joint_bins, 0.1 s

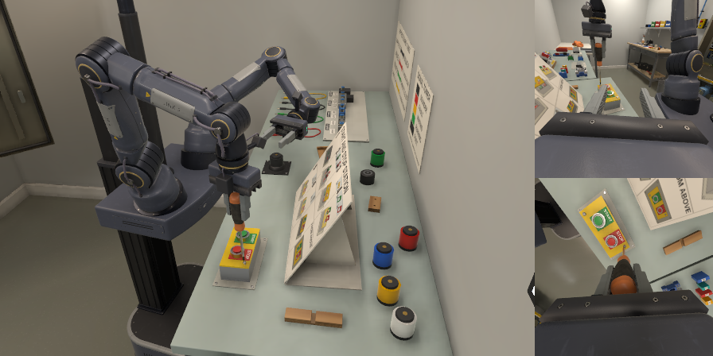R joints -7 11 -17 95 -17 73 100, 419 -333 219, -1 0 -100, 97 -26 -1, 32. L joints 47 54 64 108 23 54 73, 386 12 230, -25 -97 -8, -97 25 0, 56. Torso joints 520. Base. Camera 757 -1015 769, -31 80 -52, 94 33 -4

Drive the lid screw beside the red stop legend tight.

132 128 132 128 127 128 88 0 128 128 128 128 128 128 128 130 128 128 128 128
